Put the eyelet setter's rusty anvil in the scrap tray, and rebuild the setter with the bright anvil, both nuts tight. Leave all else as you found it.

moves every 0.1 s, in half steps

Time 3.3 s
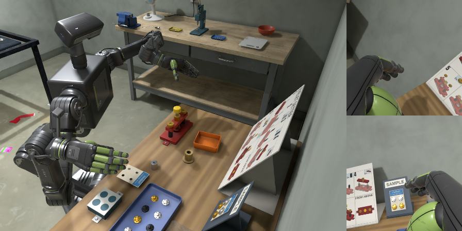C536 R457638396583545533552458426096t515488623i521606624m504606625r487607622l472604602e395702410 L515642524551543426419496442096t515512623i521394624m504394625r487393622l472396602e475634619

R501498502 L501498502
B500502495
B499507483
L500500504 B497514467
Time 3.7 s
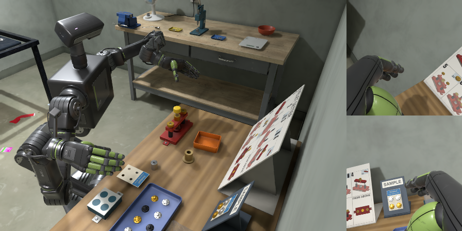C536 R453639395584545531550458424096t515488623i521606624m504606625r487607622l472604602e392702411 L515642522548544424417496445096t515512623i521394624m504394625r487393622l472396602e477634619

B496520453
B496525442
B496528434
B496529431
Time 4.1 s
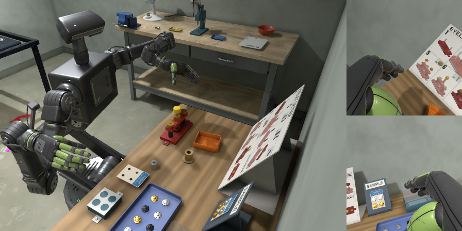C536 R429638398588545515535458417096t515488623i521606624m504606625r487607622l472604602e374702423 L513642512534543417408496461096t515512623i521394624m504394625r487393622l472396602e492634614

B496528433
B497526440
B497521450
B498515463
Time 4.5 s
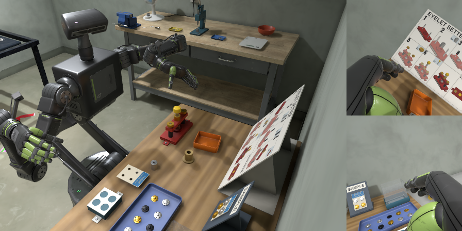C536 R407638405589545499521458412096t515488623i521606624m504606625r487607622l472604602e356702440 L510642502519543412403496477096t515512623i521394624m504394625r487393622l472396602e507634605

B498509479
hold
hold
hold
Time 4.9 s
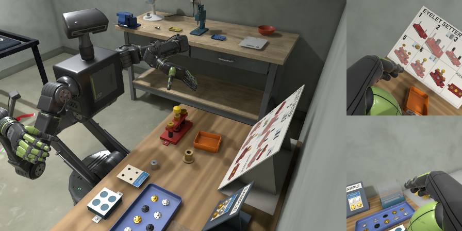C536 R404639405589545497519458411096t515488623i521606624m504606625r487607622l472604602e353702443 L509642500517544412402496479096t515512623i521394624m504394625r487393622l472396602e510634603

hold
hold
hold
Lr500501500
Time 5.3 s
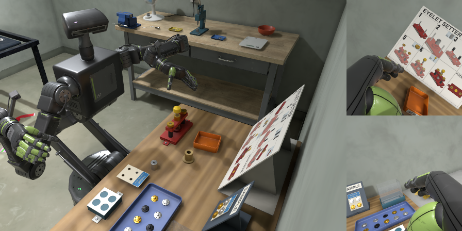C536 R404639405589545498519458411096t515488623i521606624m504606625r487607622l472604602e353702443 L509642500517543412402496479096t515512623i521394624m504394625r487393622l472396602e510634603

Li501500500m501500500r500518501l500505503
Li502500500r501547490l503533506
Li502500500m502500500r502561461l507560489
Lr502541450l507555459
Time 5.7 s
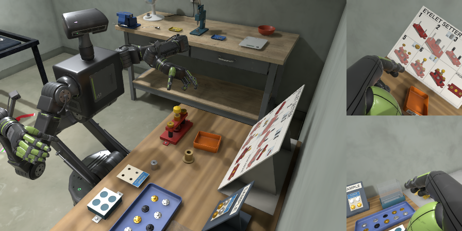C536 R404639405589545498519458411096t515488623i521606624m504606625r487607622l472604602e353702443 L509642500517544412402496479096t515512623i523395624m506394625r489454595l477448600e510634603

Lr501515460l502526455
Lr501502482l501504472
Ll500500493
Lr500500498l501500498
Rr500499500 Ll501500498
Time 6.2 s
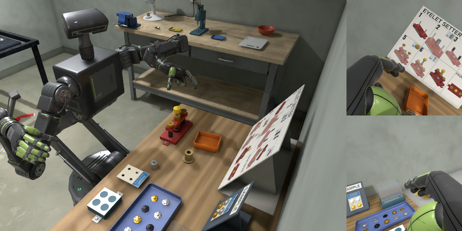C536 R404639405589545498519458411096t515488623i521606624m504606625r487607622l472604602e353702443 L509642500517544412402496479096t515512623i523394624m506394625r490460567l479462562e510634603

Ri501500500m501500500r500482501l500495503 Ll500499498
Ri502500500r501452490l503467506
Ri502500500m502500500r502439461l507440489
Rr502459450l507445459
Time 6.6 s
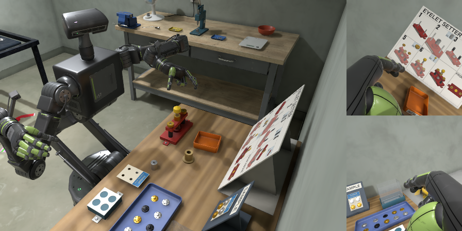C536 R404639405589545498519458411096t515488623i523605624m506606625r489545595l477552600e353702443 L509642500517544412402496479096t515512623i523394624m506394625r490460566l478461560e510634603

Rr501485464l502474455
Rr501498483l501496472
Rl500500493
Rr500501496l501500498
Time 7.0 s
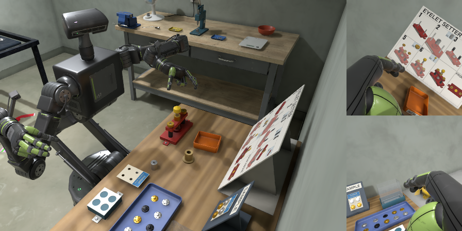C536 R404639405589545498519458411096t515488623i523606624m506606625r490540568l479538562e353702443 L509642500517544412402496479096t515512623i523394624m506394625r490460566l478461560e510634603

Rr500500498l501500498
Rr500500498l500501498 L500502503500502503500
Rr500500499 L499506502501504506500
L499510502502504507500
L498512503504506511500e497498510
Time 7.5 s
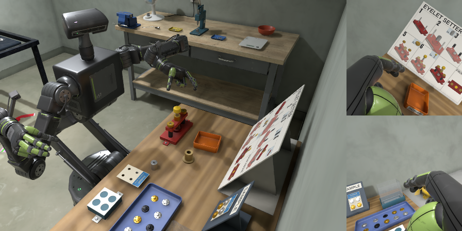C536 R404639405589545498519458411096t515488623i523606624m506606625r490540566l478539560e353702443 L508644500514545412402493481096t515512623i523394624m506394625r490460566l478461560e510635604

L495516504505508514500e497496518
L492518504503510515500e495498519
L489520504503510520500e495500519
L485520506503510525500e495500519
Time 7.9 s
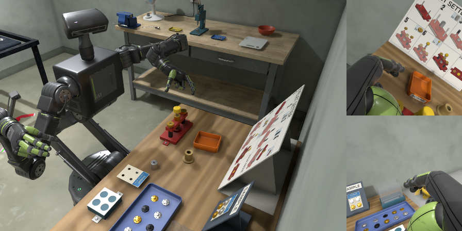C536 R404639405589545498519458411096t515488623i523606624m506606625r490540566l478539560e353702443 L506648501503549413403482487096t515512623i523394624m506394625r490460566l478461560e509634608

L479522504503512530500e495502519
L473522502501512531500e495498519
L468522503500512536500e495500516
L460520502500510540500e497504513
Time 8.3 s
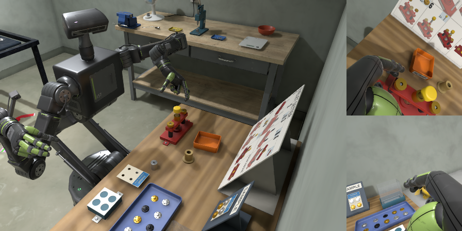C536 R404639405589545498519458411096t515488623i523606624m506606625r490540566l478539560e353702443 L499653501483548414409459495096t515512623i523394624m506394625r490460566l478461560e508634612

L456518502500508546500e497498510
L450514502501508548500e497496510
L448508503498508552500e497502510
L445502503496506555500e496500509
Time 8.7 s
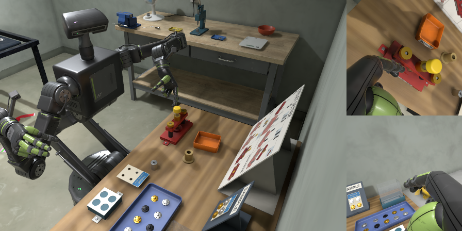C536 R404638405589545498519458411096t515488623i523606624m506606625r490540566l478539560e353702443 L487656501463538415429429500096t515512623i523394624m506394625r490460566l478461560e507634614

L445492503496504558500e497502510
L448482503497502560500e497502510
L450474502496500565500e496500512
L454464500495498566500e497502510
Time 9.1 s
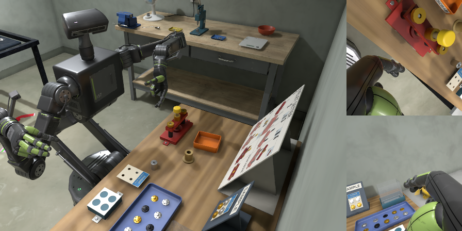C536 R404639405589545498519458411096t515488623i523606624m506606625r490540566l478539560e353702443 L475652502450515415468405502096t515512623i523394624m506394625r490460566l478461560e506634616

L460456500493496568500e497502510
L468448498494494571500e496500512
L480440497494492571500e496500512
L492434497494488574500e496504512
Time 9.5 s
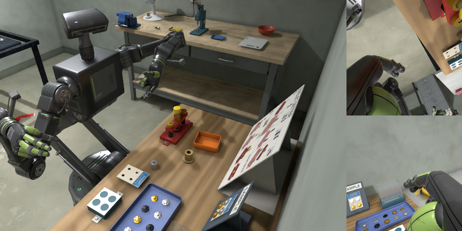C536 R404639405589545498519458411096t515488623i523606624m506606625r490540566l478539560e353702443 L467640501454486412520402505096t515512623i523394624m506394625r490460566l478461560e506634618

L502432497496486575500e496504512
L516432495496484575500e496502512
L529434495497482576500e496504515
L541440496499480577500e496506512
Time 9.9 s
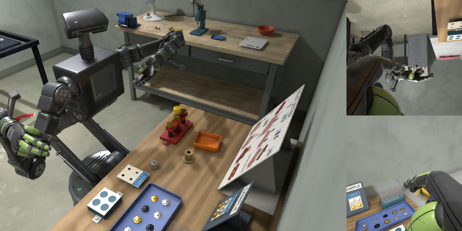C536 R404638405589545498519458411096t515488623i523606624m506606625r490540566l478539560e353702443 L471625499481466408568428513096t515512623i523394624m506394625r490460566l478461560e505634621

L551446496499478577500e496506512
L561454496500478576500e496504512
L567464498503478575500e496506512
L570474501506476575500e495504514
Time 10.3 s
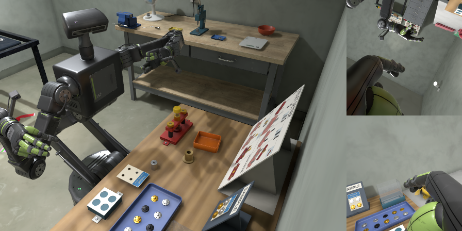C536 R404639405589545498519458411096t515488623i523606624m506606625r490540566l478539560e353702443 L484614498517467407593476526096t515512623i523394624m506394625r490460566l478461560e504634623

L573486503506476575500e494504511
L575496504507478573500
L571506506510480573500
L566514510511480571500
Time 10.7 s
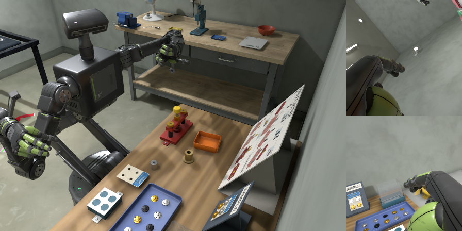C536 R404638405589545498519458411096t515488623i523606624m506606625r490540566l478539560e353702443 L499613498543488410590519540096t515512623i523394624m506394625r490460566l478461560e503635625

L559524512513482568500
L551530512513484565500e494498511
L543534513514486564500e497504508
L536540515515488562500e497506508
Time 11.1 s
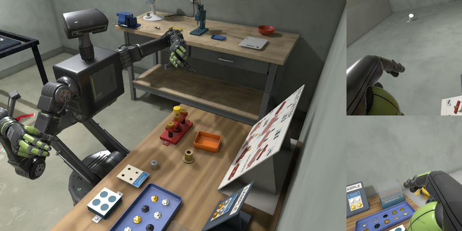C536 R404638405589545498519458411096t515488623i523606624m506606625r490540566l478539560e353702443 L513622501551527418560557556096t515512623i523394624m506394625r490460566l478461560e501635628

L528538516514488561500e496502509
L518538516513490558500e496502509
L511536516513494555500
L505536516514494551500
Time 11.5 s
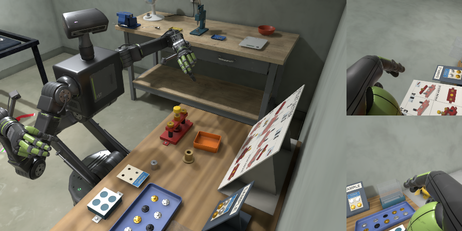C536 R404638405589545498519458411096t515488623i523606624m506606625r490540566l478539560e353702443 L517630504540553425531569565096t515512623i523394624m506394625r490460566l478461560e500635629

L499532517512496547500
L493528515512498544500
L492524514511498541500
L490520513509500537500
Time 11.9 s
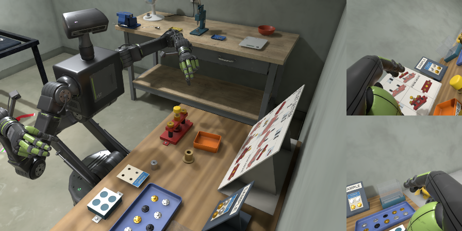C536 R404638405589545498519458411096t515488623i523606624m506606625r490540566l478539560e353702443 L515638508518572433502568573096t515512623i523394624m506394625r490460566l478461560e500636631

L487518513509500534500
L487516510507500530500e496496505
L487512510507502528500e496496505
L488506509506502522500e498498503
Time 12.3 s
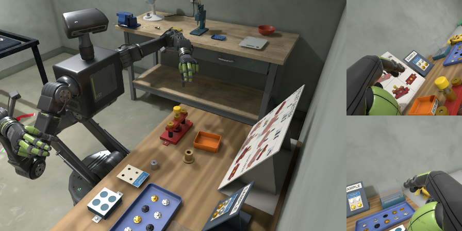C536 R404638405589545498519458411096t515488623i523606624m506606625r490540566l478539560e353702443 L512642510500578437486562577096t515512623i523394624m506394625r490460566l478461560e499636632

L490506507504502518500e498498503
L492504507503500515500e499500502
L494502505504500511500e499498502
L496502502502502507500
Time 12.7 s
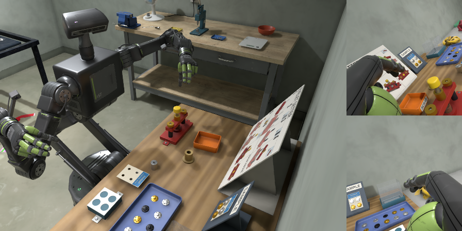C536 R404638405589545498519458411096t515488623i523606624m506606625r490540566l478539560e353702443 L510643512490579440480558579096t515512623i523394624m506394625r490460566l478461560e499636632

hold
hold
hold
R503498502
R509498502501498498500
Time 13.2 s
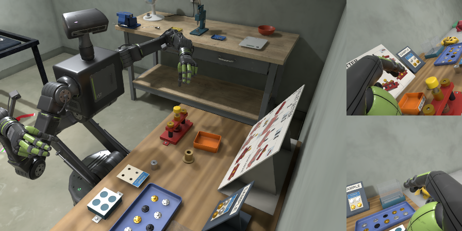C536 R405638406589545498519458411096t515488623i523606624m506606625r490540566l478539560e353702443 L509644511489579440480557579096t515512623i523394624m506394625r490460566l478461560e499636632

R515496504504496498500
R524496505505494496500e516498492
R533494510506490495500e526498489
R540494513508488496500e527498488
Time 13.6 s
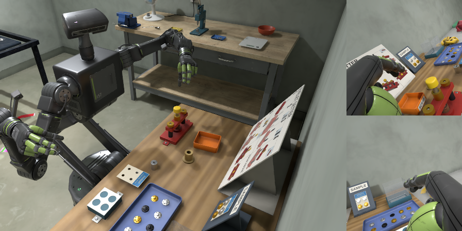C536 R409638407591542504522460411096t515488623i523606624m506606625r490540566l478539560e356702442 L509644511489579440480557579096t515512623i523394624m506394625r490460566l478461560e499636632

R546492515508488496500e528494486
R553488520511486496500e535494484
R559484525512482494500e539490482
R565482530512480494500e543488480
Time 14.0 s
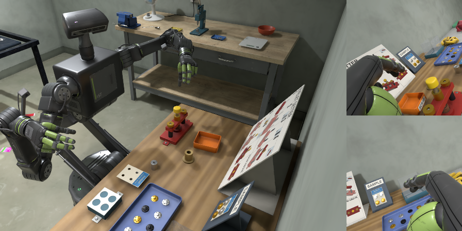C536 R421635412591539517531467411096t515488623i523606624m506606625r490540566l478539560e363700438 L509643511489579440480557579096t515512623i523394624m506394625r490460566l478461560e499636632

R570480536514480495500e546486480
R573476543512480497500e549482479
R572474550511478499500e551478479
R573472556513476500500e553474477
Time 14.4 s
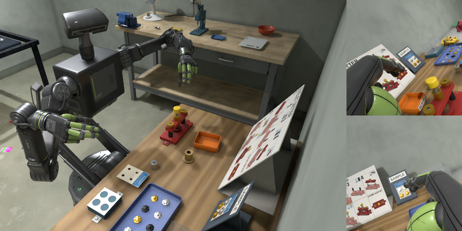C536 R437630421587534535544474414096t515488623i523606624m506606625r490540566l478539560e374696433 L509644511489579440480557579096t515512623i523394624m506394625r490460566l478461560e499636632

R573472563513476503500e555468477
R572470570511478506500e555462477
R571470575508480506500e554458479
R566472578507480508500e550454480
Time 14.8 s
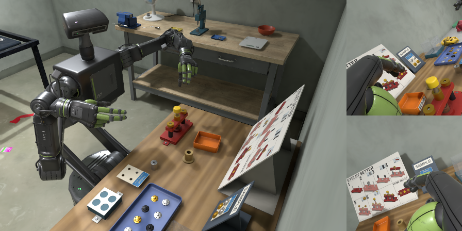C536 R452624437578534552559483421096t515488623i523606624m506606625r490540566l478539560e386688428 L510644511489579440480557579096t515512623i523394624m506394625r490460566l478461560e499636632

R561476582506480512500e552450482
R556478585505484514500e551444483 L499498502
R553482586502486514500e548442486
R547488584499488514500e541440489
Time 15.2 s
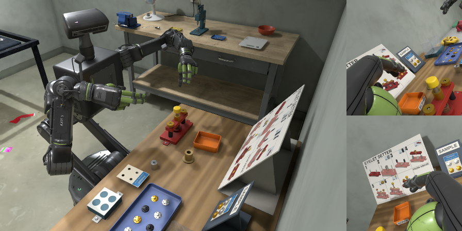C536 R465620455567540562570492429096t515488623i523606624m506606625r490540566l478539560e397676425 L510644511489579440480557579096t515512623i523394624m506394625r490460566l478461560e499636632

R541494582498492516500e537436491
R537498576497496518500e532432492
R532504570495498516500e528430496
R528510562494502518500e525436497
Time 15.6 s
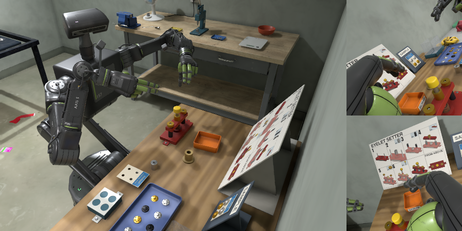C536 R474621472559550564574499432096t515488623i523606624m506606625r490540566l478539560e404662423 L510644511489579440480557579096t515512623i523394624m506394625r490460566l478461560e499636632

R524514554492506517500e523434500
R520514546491508516500e517434501
R518516536492510514500e510434503 Le500500500
R517518528492512514500e508438503
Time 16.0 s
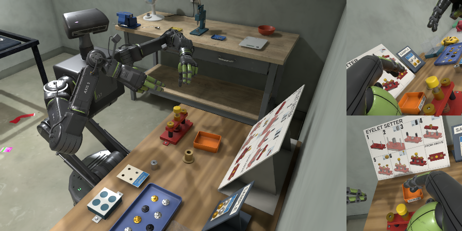C536 R479624482556559558570504429096t515488623i523606624m506606625r490540566l478539560e408647423 L510644512489579440480557579096t515512623i523394624m506394625r490460566l478461560e499636632

R513520520490512513500e504440505
R510520513490514510500e502446507
R509518504491514508500e500452507
R507514500492514507500e498452509
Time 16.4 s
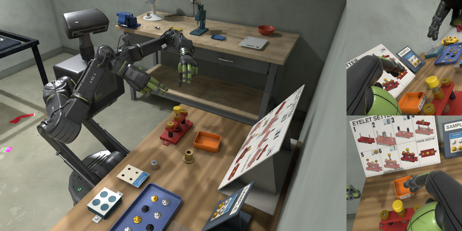C536 R482630485556569547561504421096t515488623i523606624m506606625r490540566l478539560e409635425 L510644512489579440480557579096t515512623i523394624m506394625r490460566l478461560e499636632

R505512496492514504500e497458508
R504512495492514504500e495462506
R503510492495512504500e497470508
R502506491495510504500e498476506
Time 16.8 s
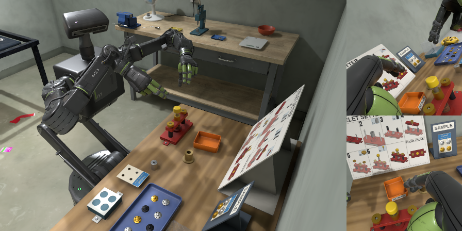C536 R484633484558573537552502415096t515488623i523606624m506606625r490540566l478539560e408627426 L510644512489579440480557579096t515512623i523394624m506394625r490460566l478461560e499636632

R500504493496508502500e498480506
R499502494497506500500
R498500496497504500500
R498500499
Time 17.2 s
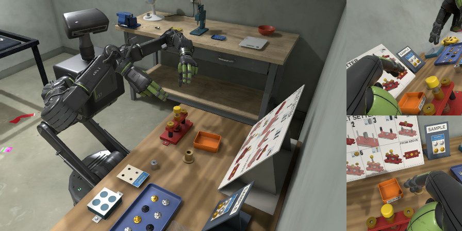C536 R484634482559574532548500412096t515488623i523606624m506606625r490540566l478539560e408624427 L510644512489579440480557579096t515512623i523394624m506394625r490460566l478461560e499636632

hold
hold
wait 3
R494496501
Re494492501
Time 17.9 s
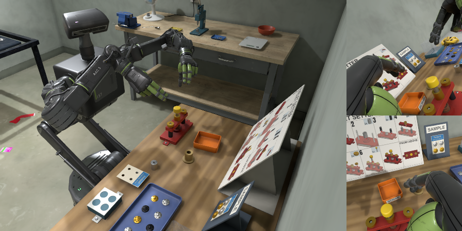C536 R484634482558574532548500412096t515488623i523606624m506606625r490540566l478539560e408624427 L510644512489579440480557579096t515512623i523394624m506394625r490460566l478461560e499636632

R496496499
hold
hold
R512528497t500505501i500493501m500494500 L511528499t500495501i500507501m500506500
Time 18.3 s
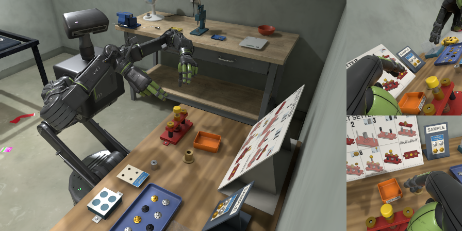C536 R484634482559574532548500412096t515488623i523605624m506606625r490540566l478539560e407624427 L510644512489579440480558579096t515512623i523395624m506394625r490460566l478461560e499636632

R526558495t500512501i500485501m500488500 L527558498t500488501i500515501m500512500
R534570496t500512501i500486501m500488500 L535570497t500486501i500514501m500512500
R531562496501502498500t500513500i501489500m500488500 L531560496t500487500i501511500m500512500
R517536498t500512500i501489500m500488500 L515536497t500488500i500511500m500512500
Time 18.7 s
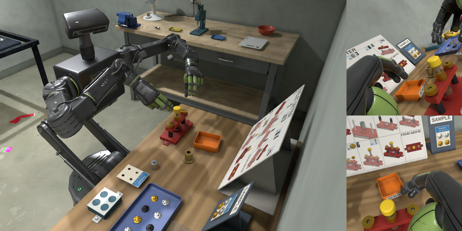C536 R492649481559574532548500412069t515504624i524587626m506590625r490540566l478539560e410632426 L517658511489579440479557579069t515495624i524413626m506410625r490460566l478461560e500642632

R501510498t500512500i500491500m500488500 L503510500t500487500i500510500m500512500
Rt500507500i499498500m500497500l500500499 Lt500488500i500511500m500512500
Rt501523497i499490499m500490498r500501498l500500498 Lt500489500i500505500m500511500
Rt500504500i500497500m500497500r500501500l501500500 Lt500498500i500506500m500505500
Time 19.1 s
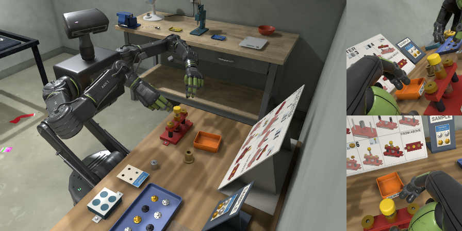C536 R492649481559574532547500412040t516523623i523576625m506578624r490541565l478539559e411633426 L517659511489579440480557579041t515481624i524424626m506425625r490460566l478461560e500643632

Rt501520496i499488498m500487498r500500498l501500499 Lt500498500m500504500
R498498499t499491501i501504500m500502501r500500501l500500501 L497496498t500497499i500503499m500503499
R498498499 Lt501483496i499508498m500509497r500500498l501500498
Rr500500501l500500501 Lt500495499i500503499m500503499r500500499l501500499
